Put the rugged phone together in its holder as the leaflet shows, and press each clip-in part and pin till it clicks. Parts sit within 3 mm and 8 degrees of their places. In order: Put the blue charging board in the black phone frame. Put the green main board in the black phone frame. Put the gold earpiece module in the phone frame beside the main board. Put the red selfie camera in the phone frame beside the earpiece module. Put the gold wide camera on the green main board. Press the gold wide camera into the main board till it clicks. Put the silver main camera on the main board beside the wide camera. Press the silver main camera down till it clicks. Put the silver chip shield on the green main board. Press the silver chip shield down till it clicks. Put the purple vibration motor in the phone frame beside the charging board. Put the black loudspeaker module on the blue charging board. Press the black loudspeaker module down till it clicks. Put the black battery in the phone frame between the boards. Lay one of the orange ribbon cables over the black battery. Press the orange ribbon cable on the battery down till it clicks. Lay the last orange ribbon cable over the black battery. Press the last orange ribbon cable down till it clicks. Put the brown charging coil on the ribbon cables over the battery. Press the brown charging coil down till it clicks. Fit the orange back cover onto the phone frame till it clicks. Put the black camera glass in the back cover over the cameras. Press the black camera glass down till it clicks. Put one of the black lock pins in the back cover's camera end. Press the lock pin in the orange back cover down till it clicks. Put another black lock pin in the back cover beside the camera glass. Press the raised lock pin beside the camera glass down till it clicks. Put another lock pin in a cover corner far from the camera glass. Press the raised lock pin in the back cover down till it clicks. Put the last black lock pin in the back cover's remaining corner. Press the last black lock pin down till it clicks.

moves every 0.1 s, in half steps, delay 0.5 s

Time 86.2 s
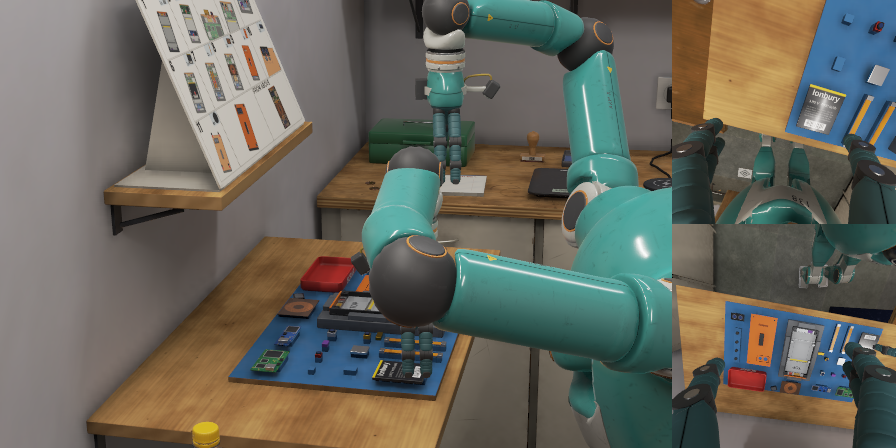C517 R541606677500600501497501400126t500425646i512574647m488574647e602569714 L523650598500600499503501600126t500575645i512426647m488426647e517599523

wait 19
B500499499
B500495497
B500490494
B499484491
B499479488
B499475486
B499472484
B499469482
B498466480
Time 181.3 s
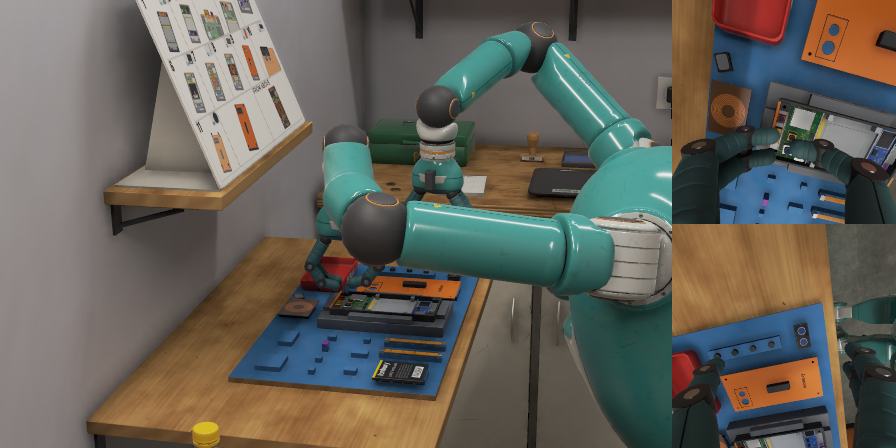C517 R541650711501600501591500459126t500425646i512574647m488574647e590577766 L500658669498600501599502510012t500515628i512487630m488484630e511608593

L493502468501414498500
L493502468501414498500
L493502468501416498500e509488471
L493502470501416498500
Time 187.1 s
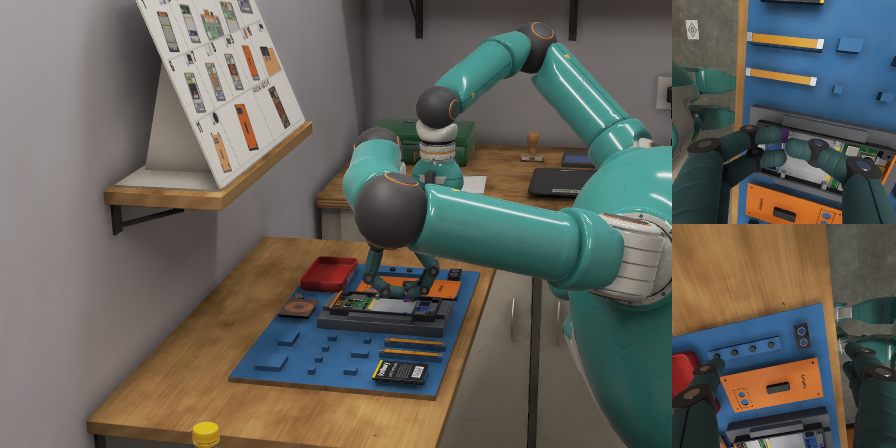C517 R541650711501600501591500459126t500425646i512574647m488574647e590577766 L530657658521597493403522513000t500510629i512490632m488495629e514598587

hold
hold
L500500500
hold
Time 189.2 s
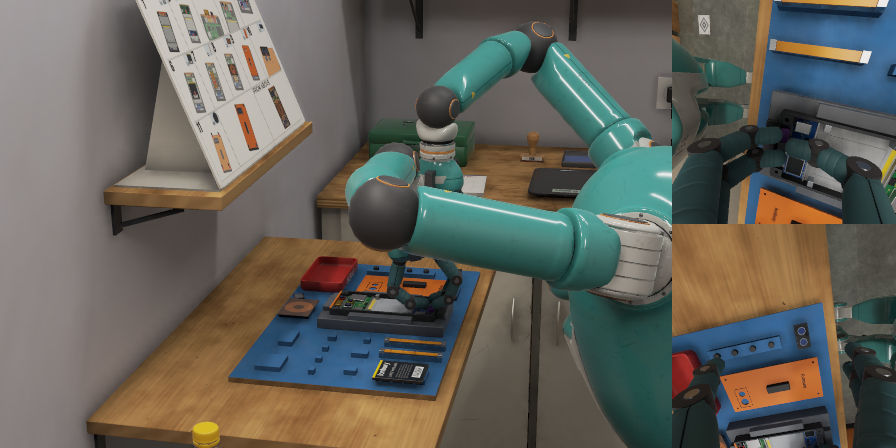C517 R541650711501600501591500459126t500425646i512574647m488574647e590577766 L534662659523597493404524512000t500510629i512490631m488495629e513600589

hold
hold
L500500500501500498500
hold
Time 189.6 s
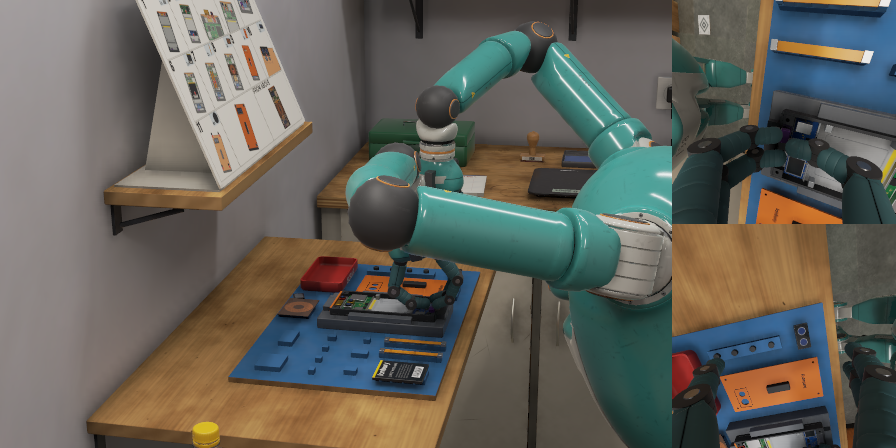C517 R541651711501600501591500459126t500425646i512574647m488574647e590577766 L535663659523597493404524512000t500510629i512490631m488495629e513601588

hold
L500502500
hold
hold
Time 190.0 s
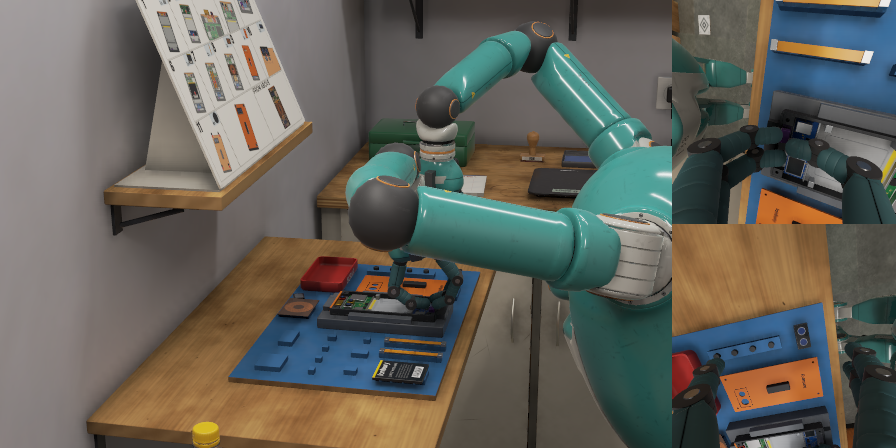C517 R541651711501600501591500459126t500425646i512574647m488574647e590577766 L535663659524597493404524512000t500510629i512490631m488495629e513601588

hold
hold
hold
L499498502
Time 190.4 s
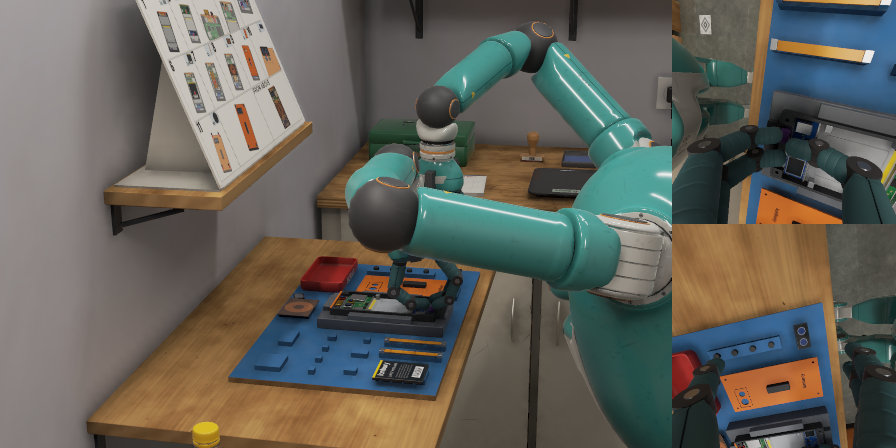C517 R541651711501600501591500459126t500425646i512574647m488574647e590577766 L535663659524597493404525512000t500510629i512490631m488495629e513601588

L499496502
L500498500499502502500
hold
L500502500
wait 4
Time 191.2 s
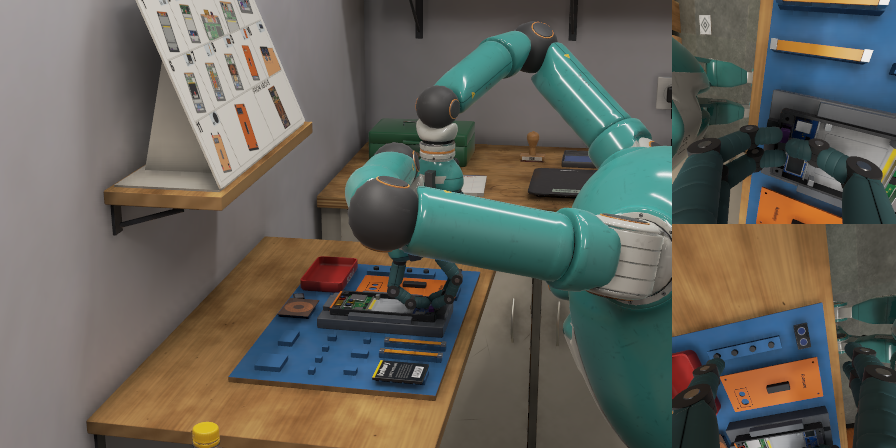C517 R541650711501600501591500459126t500425646i512574647m488574647e590577766 L535663659523597493404524513000t500510629i512490631m488495629e513601589

Lt500498499i500503498
Lt500500499i500501500
Lt500502500i500498500m500498500
Lt500503500i500497500m500497500
Lt500505500i500495500m500493500
Lt500503500i500497500m500493501
hold
Lm500497501
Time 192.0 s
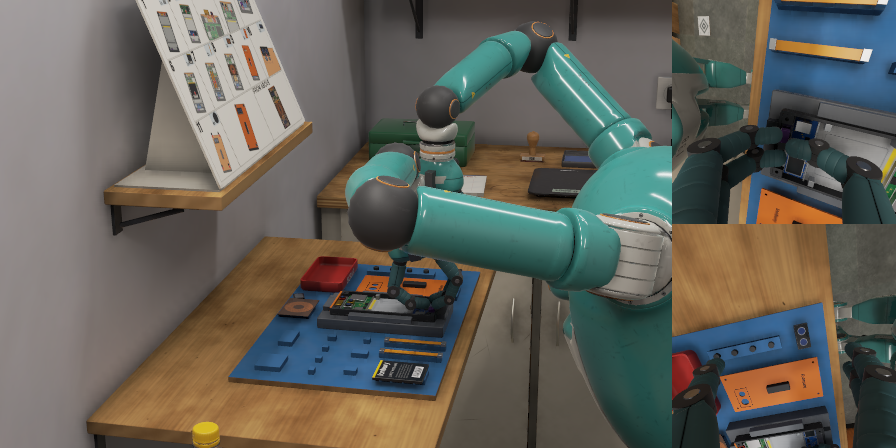C517 R541650711501600501591500459126t500425646i512574647m488574647e590577766 L534663659523597493404524513001t500511629i512490631m488495629e513601589

Lm500498501
hold
hold
hold
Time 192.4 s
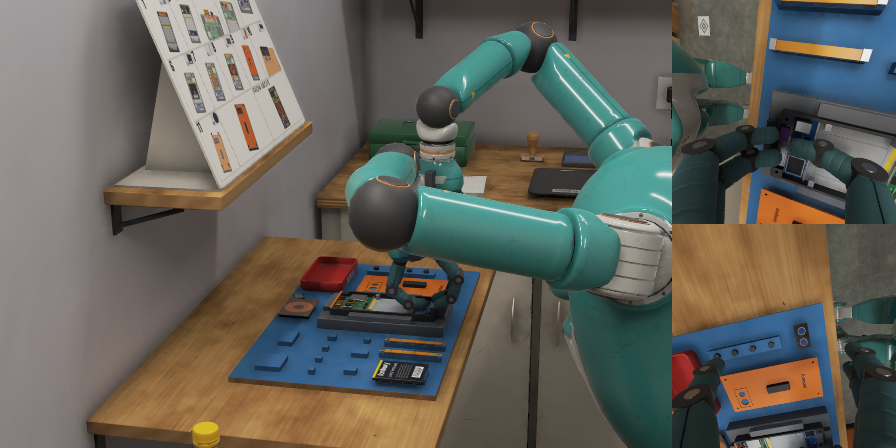C517 R541651711501600501591500459126t500425646i512574647m488574647e590577766 L534663659523597493404524513010t500515629i512486631m488489629e513601589

L499492497502514501500t500508500i500492499m500491500
L499486497506530502500t500509500i500491499
L499486496510548503500i500492500m500492500
L501490496513562506500
L500494494513572506500
L500494494511578506500
